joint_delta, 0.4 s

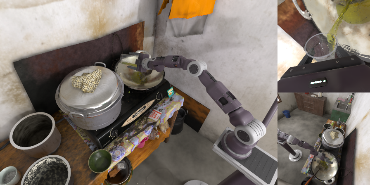R joints 13 68 25 50 42 -8 57, 882 -58 294, 93 0 -36, -30 52 -80, 78. Camera 186 570 1021, 46 -48 -75, -70 -71 1

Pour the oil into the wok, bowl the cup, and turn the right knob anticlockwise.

R566512619520495475539498
